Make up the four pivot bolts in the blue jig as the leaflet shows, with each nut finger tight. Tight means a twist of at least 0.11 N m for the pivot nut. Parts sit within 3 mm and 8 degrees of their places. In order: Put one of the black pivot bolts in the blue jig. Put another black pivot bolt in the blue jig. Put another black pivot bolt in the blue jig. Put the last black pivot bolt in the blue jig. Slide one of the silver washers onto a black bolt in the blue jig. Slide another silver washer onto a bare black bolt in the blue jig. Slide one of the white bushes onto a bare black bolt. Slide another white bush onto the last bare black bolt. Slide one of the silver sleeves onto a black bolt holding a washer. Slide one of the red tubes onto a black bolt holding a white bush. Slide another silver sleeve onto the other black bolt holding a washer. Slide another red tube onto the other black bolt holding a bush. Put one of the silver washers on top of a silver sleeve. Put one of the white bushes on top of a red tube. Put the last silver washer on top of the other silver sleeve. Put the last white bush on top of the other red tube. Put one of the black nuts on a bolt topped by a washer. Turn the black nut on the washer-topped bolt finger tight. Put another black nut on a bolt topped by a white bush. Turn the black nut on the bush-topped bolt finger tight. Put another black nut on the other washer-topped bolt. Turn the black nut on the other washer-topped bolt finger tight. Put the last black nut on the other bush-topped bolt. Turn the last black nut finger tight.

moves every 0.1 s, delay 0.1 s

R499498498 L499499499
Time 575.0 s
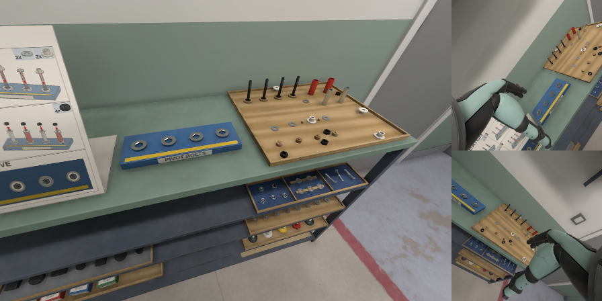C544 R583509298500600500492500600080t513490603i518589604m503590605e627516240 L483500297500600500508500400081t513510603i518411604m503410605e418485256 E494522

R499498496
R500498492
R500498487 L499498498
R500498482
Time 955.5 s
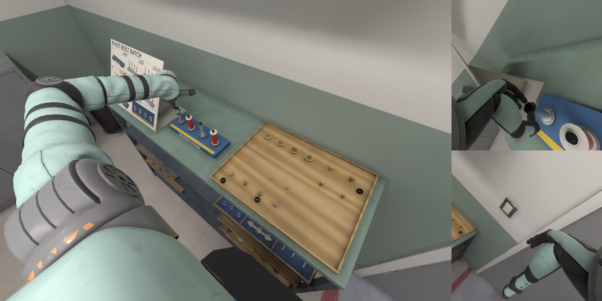C551 R627519247500600500565500576080t513490603i518589604m503590605e611518169 L443623413501600500558499419012t514478591i514443591m505464562e413556337 E540547

L500499498499446501500
L501499497499463501500
L501498497500485502500
L500498498500496501500
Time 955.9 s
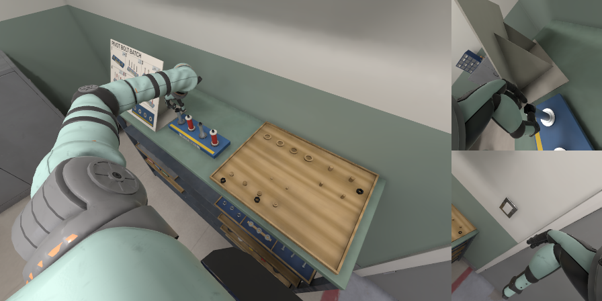C551 R627519247500600500565500576080t513490603i518589604m503590605e611518169 L443623412500600500592500461012t514478591i514443591m505464562e423562342 E540547

hold
L500499498t500499500i500501500
Lt501495500i501505500
hold
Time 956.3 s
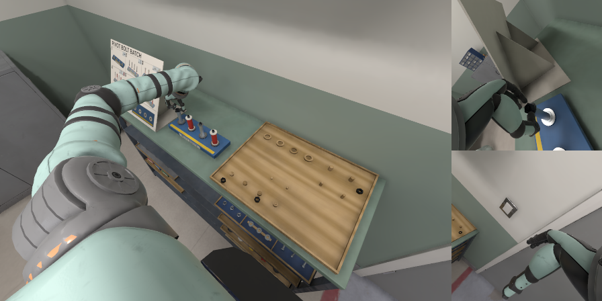C551 R627518247500600500565500576080t513490603i518589604m503590605e611518169 L443623412500600500592500462011t514477591i514444592m505464562e424563342 E540547

Li501505500
Lt500499500i500505500
Lt500501499i500502499
Lt500498498i500503498m500500498
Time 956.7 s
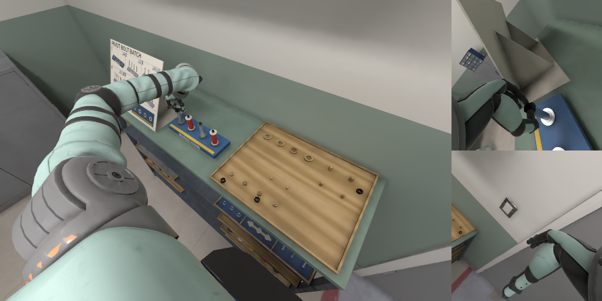C551 R627519247500600500565500576080t513490603i518589604m503590605e611518169 L443623412500600500592500462007t515475591i515448592m505464562e424563342 E540547

Lt500494497i501505497m500500497
L499498499500501500500
L499498499500517500500t501493498i501506498m500500497e488491495
L499498500500539500500m500500497
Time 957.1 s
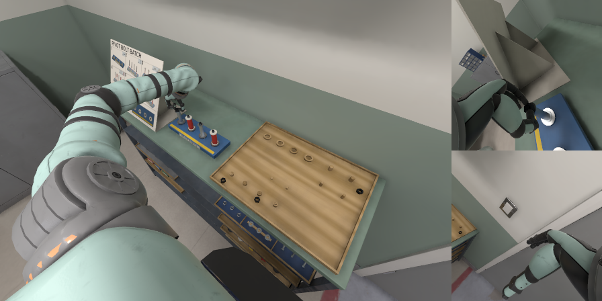C551 R627519247500600500565500576080t513490603i518589604m503590605e611518169 L443623412500600500588500452006t515475590i515449591m506464559e421561341 E540547

L499498499500551500500i501507497
L499499499500554499500m500500497
L500499500500555499500
L501499500500555499500
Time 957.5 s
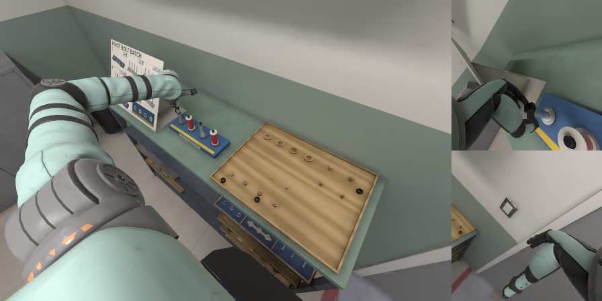C551 R627519247500600500565500576080t513490603i518589604m503590605e611518170 L443623413499600499526499403005t515474590i515449591m506463555e409551334 E540547

L501499499500550499500t500493497m500499498
L500498499500543499500
L499498501501538499500
L500498501501540499500e497528497
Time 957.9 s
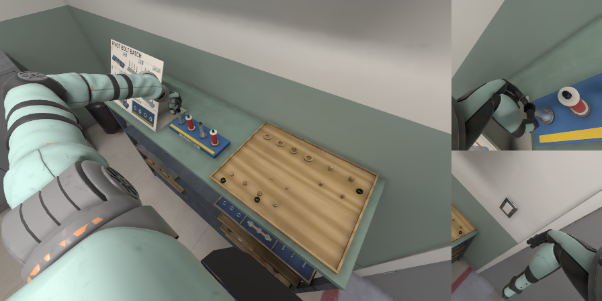C551 R627519247500600500565500576080t513490603i518589604m503590605e611518169 L443623413499600499459499409006t515474590i515449591m506463553e406549331 E540547

L499498500500545500500
L499498499501536499500
L501498499501518498500
hold
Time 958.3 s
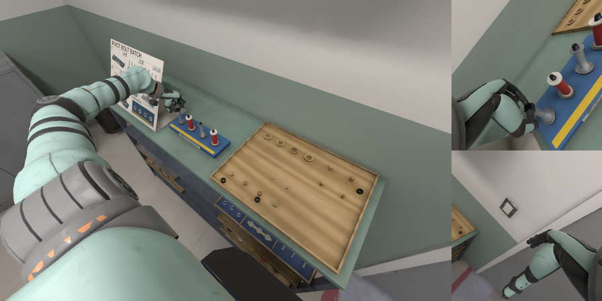C551 R627518247500600500565500576080t513490603i518589604m503590605e611518169 L444623413500600500421500439006t515474590i515449591m506462553e408562332 E540547

hold
hold
hold
hold
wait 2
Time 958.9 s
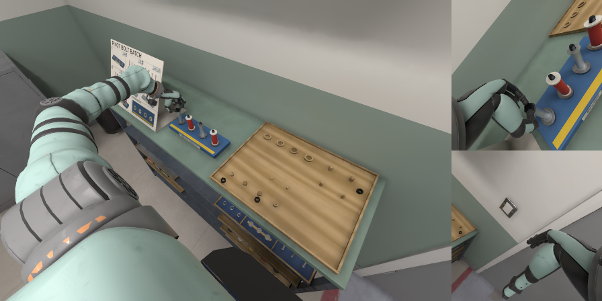C551 R627519247500600500565500576080t513490603i518589604m503590605e611518169 L444623413500600500420500439006t515475591i515449592m506462553e408562332 E540547

Lt500497499i501503499
Lt500499500i500501500
L500498498t500501500i500499500
Lt500502500i500498500
Lt500503500i500498499
L500498499t500504501i500497500
Lt500503500
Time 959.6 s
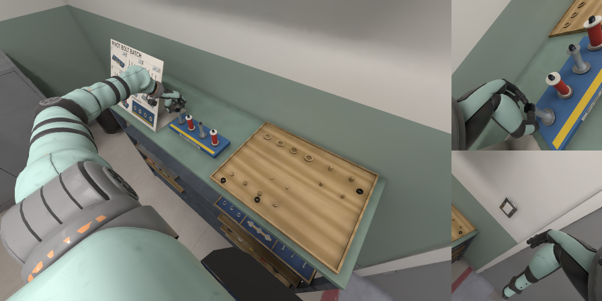C551 R627519247500600500565500576080t513490603i518589604m503590605e611518169 L444623413500600500420500439011t515478591i515446591m506462553e408562332 E540547

Lt500501500i499497500m500501502
L500498499500489500500t500499499m500500505
L499498499500469501500m500501506
L499498498500459501500i500499500m500500505
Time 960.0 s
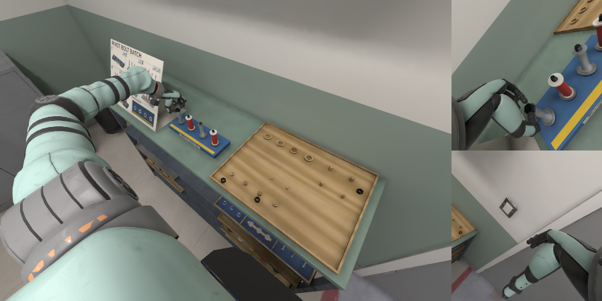C551 R627518247500600500565500576080t513490603i518589604m503590605e611518169 L443623413499600499436499423012t515478590i514444591m506463558e406557331 E540547

L500498497500460500500m500500504
L500498497500463499500m500500503
L500498498500460499500
L499498500501456500500
